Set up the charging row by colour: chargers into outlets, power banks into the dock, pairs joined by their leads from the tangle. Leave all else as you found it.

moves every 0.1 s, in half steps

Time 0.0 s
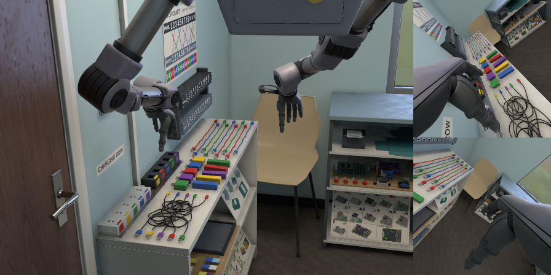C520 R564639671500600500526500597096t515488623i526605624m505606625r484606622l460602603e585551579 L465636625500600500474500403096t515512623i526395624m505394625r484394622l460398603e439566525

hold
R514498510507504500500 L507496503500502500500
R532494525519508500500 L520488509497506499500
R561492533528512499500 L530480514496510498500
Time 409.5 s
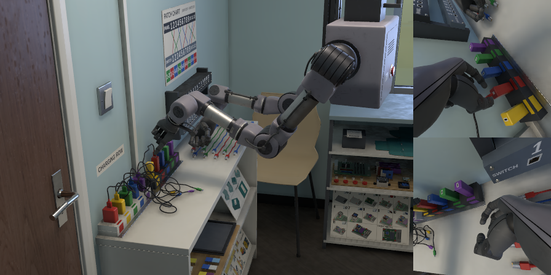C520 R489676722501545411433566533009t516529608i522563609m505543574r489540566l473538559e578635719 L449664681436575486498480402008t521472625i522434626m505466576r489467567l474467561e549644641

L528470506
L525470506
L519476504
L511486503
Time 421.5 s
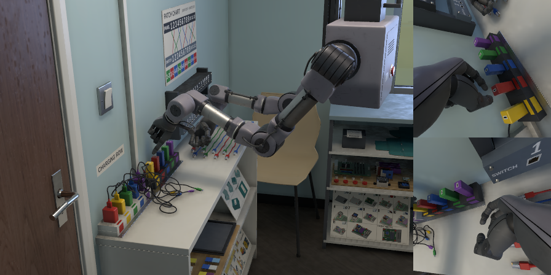C520 R489676722501545411433566533009t516529608i522563609m505543574r489540566l473538559e578635719 L447663681440578483506484402001t521468625i522440626m505466576r489467567l474467561e546643641

L505474490
L508466486
L508462479
L505462459
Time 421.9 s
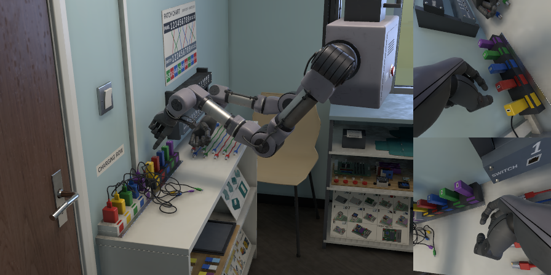C520 R489676722501545411433566533009t516529608i522563609m505543574r489540566l473538559e578635719 L448658678440578483506484402001t521468625i522440626m505466576r489467567l474467561e546643640

L498464437
L495464428
L495468432
L497476450
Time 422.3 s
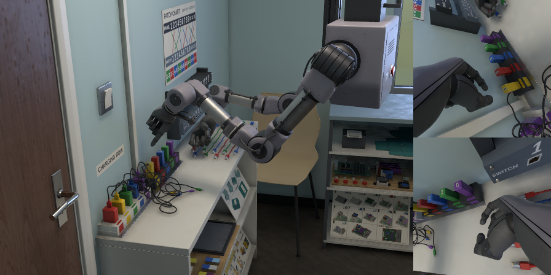C520 R489676722501545411433566533009t516529608i522563609m505543574r489540566l473538559e578635719 L448649664440578483506484402001t521468625i522440626m505466576r489467567l474467561e542645630

L499486468
hold
L500498496
hold
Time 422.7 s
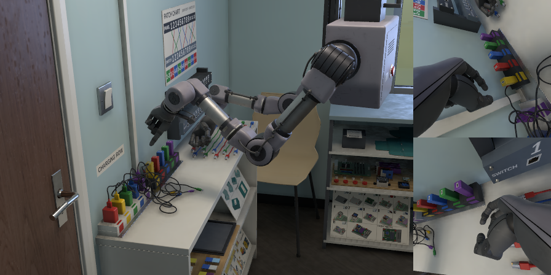C520 R489676722501545411433566533009t516529608i522563609m505543574r489540566l473538559e578635719 L448647660440579483506484402001t521468625i522440626m505466576r489467567l474467561e540645625

hold
Rt504499507i499490502m500492501r501493501l501495501
Rt507509508i499489502
Rt506509507i499489502m500493501l501496501
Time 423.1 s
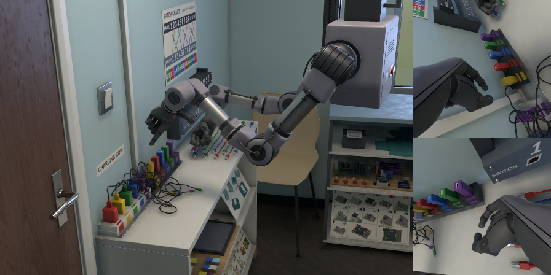C520 R489676722501545411433566533000t521532615i521554611m505536575r489534567l474533560e578635719 L448647660440578483506484402001t521468625i522440626m505466576r489467567l474467561e540645625

Rt503506505i500497504
Rt500500505i500501505
Rt499497504i500504505
Rt499496504i500506505
Rt500496503i501506505
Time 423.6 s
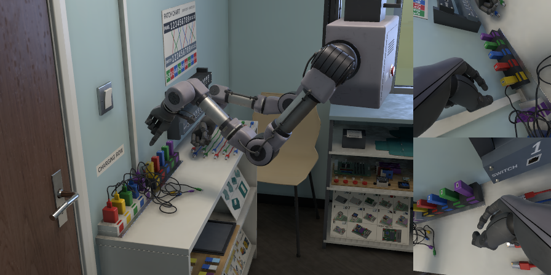C520 R489676722501545411433566533000t521533621i521556618m505534576r489533567l474533561e578635719 L447647660440578483506484402001t521468625i522440626m505466576r489467567l474467561e540645626

Rt500496503i501506505
Rt500496502i501506504
Ri501506503
Ri500504502
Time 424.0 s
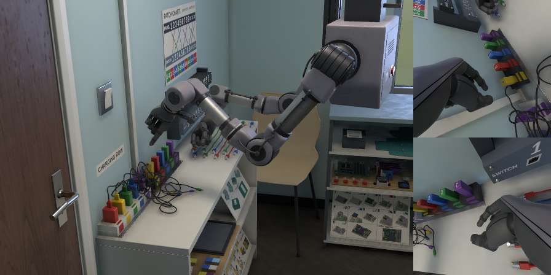C520 R489676722501545411433566533006t521528625i522564624m505534576r489533567l474533561e578635719 L447647660440578483506484402001t521468625i522440626m505466576r489467567l474467561e540645626

L504500500
R507494496 L524500497505498497500
R514488489 L550500492509494492500
R521486484 L574498489514492489500
